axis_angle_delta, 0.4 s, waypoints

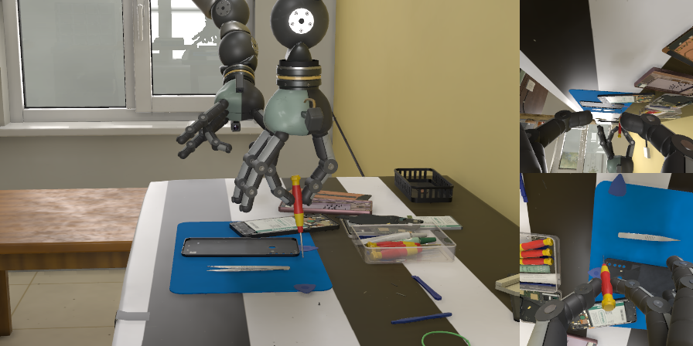R 419 -44 791, 0 -1 -100, -98 -22 0, 6, tips 0 -12 144, 23 78 145, 0 11 145, -23 78 145. L 348 270 788, 0 -71 -71, 100 0 0, 29, tips 0 24 129, 23 -102 129, 0 -23 131, -23 -103 129. Base. Camera 321 -1054 1051, 4 97 -22, 100 -4 0

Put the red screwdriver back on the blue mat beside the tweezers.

right position: 0.4 -1.9 -0.1; rotation: -0.43 -0.02 0.90 0.2; gripper: 0.0; thumb: 0.0 0.8 -0.3; index: 0.0 0.0 0.0; middle: 0.0 -1.4 -0.5; ring: 0.0 0.0 0.0
left position: 0.0 0.0 0.0; rotation: 1.00 0.05 -0.02 0.1; thumb: 0.0 0.0 0.0; index: 0.0 0.1 0.1; middle: 0.0 0.0 0.0; ring: 0.0 0.0 0.0
base: 0.0 0.0 0.0
